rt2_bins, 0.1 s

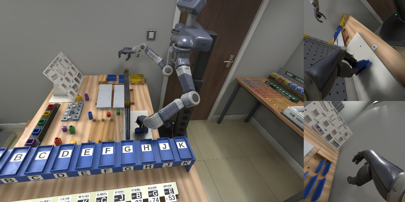R 561 -165 1047, 44 -24 -86, 90 13 42, 53, tips 15 13 124, 24 81 125, 6 81 125, -10 40 66, -22 39 59. L 271 532 873, 31 2 -95, -22 98 -5, 0, tips 15 -42 124, 24 -55 125, 8 -55 125, -9 -40 60, -19 -36 59. Base. Camera 221 1180 1610, 1 -79 -61, -99 -9 10

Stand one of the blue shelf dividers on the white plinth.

0 128 128 128 128 128 128 115 128 128 128 128 128 128 128 128 128 128 128 128 128 128 128 128 128 128 128 128 128 255 128 128 128 128 128 128 128 128 128 128 128 128 128 128 128 128 128 128
